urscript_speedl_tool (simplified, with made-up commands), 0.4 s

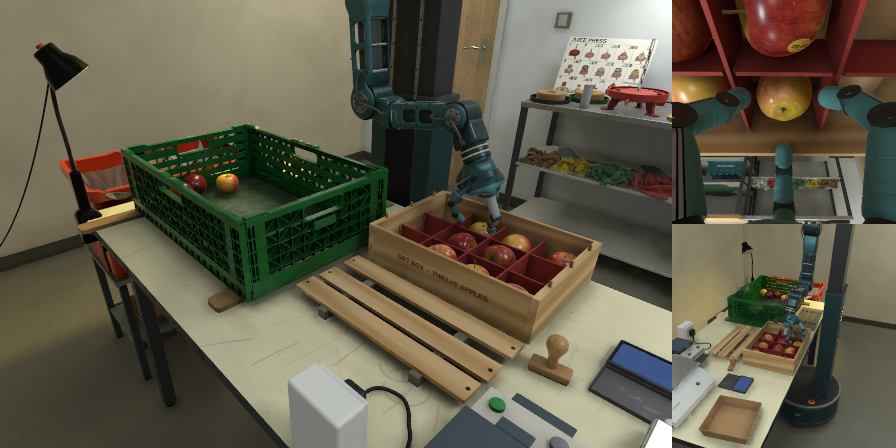R 337 442 901, 23 95 21, -24 -15 96, 70, tips 0 -43 152, 38 22 153, -37 22 153. Base. Camera 532, 0 45 89, 100 0 0

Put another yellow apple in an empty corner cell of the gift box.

speedl(in_tool([0.084, 0.007, -0.190, 0.06, 0.01, 0.52]), a=5)
rq_move(124)
set_thumb([0.000, -0.003, -0.001])
set_index([0.000, 0.001, -0.002])
set_middle([0.000, 0.000, 0.000])
set_base([0.000, 0.000, 0.000])
